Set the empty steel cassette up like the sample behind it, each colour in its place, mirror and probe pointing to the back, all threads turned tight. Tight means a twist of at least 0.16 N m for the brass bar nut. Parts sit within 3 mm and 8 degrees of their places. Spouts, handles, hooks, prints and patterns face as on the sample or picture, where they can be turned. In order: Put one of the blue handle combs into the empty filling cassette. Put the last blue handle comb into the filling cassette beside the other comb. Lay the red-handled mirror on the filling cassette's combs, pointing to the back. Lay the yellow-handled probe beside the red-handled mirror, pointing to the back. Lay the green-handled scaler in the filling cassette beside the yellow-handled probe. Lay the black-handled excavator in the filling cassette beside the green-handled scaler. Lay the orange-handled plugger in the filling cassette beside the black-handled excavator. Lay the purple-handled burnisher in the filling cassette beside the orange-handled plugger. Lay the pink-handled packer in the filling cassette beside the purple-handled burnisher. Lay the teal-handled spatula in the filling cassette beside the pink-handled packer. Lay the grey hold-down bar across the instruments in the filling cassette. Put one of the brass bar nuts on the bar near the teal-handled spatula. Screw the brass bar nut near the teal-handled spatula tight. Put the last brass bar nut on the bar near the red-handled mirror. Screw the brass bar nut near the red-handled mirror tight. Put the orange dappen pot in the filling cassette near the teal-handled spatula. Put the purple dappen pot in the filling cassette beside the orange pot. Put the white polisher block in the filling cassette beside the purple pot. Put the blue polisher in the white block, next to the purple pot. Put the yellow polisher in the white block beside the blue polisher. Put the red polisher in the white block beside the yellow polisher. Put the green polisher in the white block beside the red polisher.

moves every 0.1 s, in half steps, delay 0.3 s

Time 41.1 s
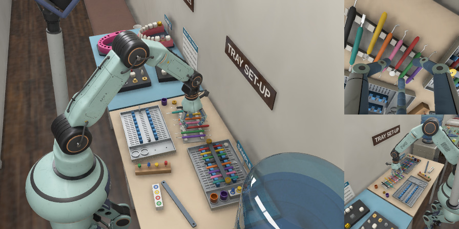C543 R517779541505600501513501401055t500464647i531518646m469518646e462658504

R500500500501500498500
R500500500
hold
hold
Rt500513500i493496502m507496502
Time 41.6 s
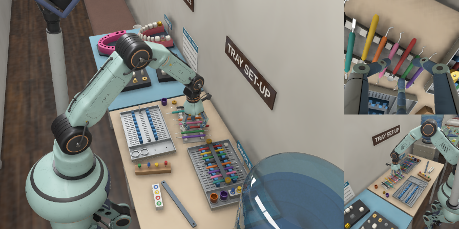C543 R518781541505600502511501401055t500464647i531518646m469518646e463659504

hold
Ri493496502m507496502
Ri491495500m509495500
Ri490494499m510495499
Ri489493498m511494498
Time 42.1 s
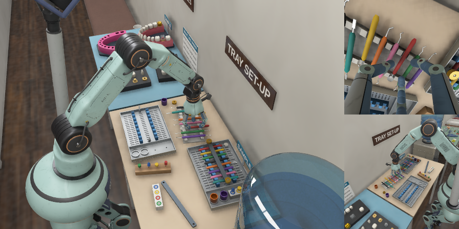C543 R518781541505600502511501401038t500476647i525515649m475514648e463659504

hold
Rm505497499
hold
hold
R499508498498500499500
